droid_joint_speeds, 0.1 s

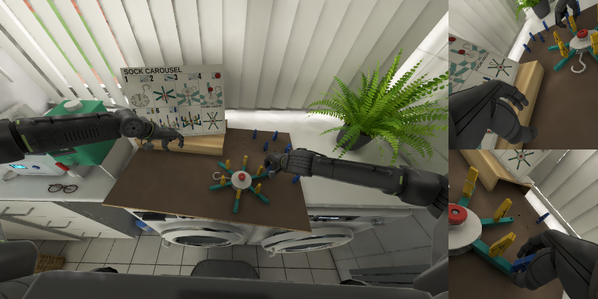R joints 72 57 -98 119 34 -55 66, 484 -174 50, 0 0 -100, 97 25 0, 25, tips 13 20 105, 19 58 105, 5 58 105, -9 34 53, -19 34 48. L joints 103 60 -121 106 93 -33 -3, 525 220 124, 0 0 -100, -71 70 0, 36, tips 12 -15 104, 20 -63 105, 6 -64 105, -8 -34 55, -18 -33 50. Torso joints 806. Base. Head 2 49. Camera 132 3 583, 65 3 -76, 4 -100 0

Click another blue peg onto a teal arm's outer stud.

[0.17, 0.07, 0.08, 0.15, 0.24, -0.14, -0.11, 0.68, 0.000, 0.000, 0.000, 0.000, 0.000, 0.000, 0.000, 0.000, 0.000, 0.000, 0.000, 0.000, 0.000, 0.000, 0.000, 0.00, 0.00, 0.00, 0.00, 0.00, 0.00, 0.00, 0.56, 0.000, 0.000, 0.000, 0.000, 0.000, 0.000, 0.000, 0.000, 0.000, 0.000, 0.000, 0.000, 0.000, 0.000, 0.000, 0.000, 0.000, 0.000, 0.00, 0.00, 0.00]
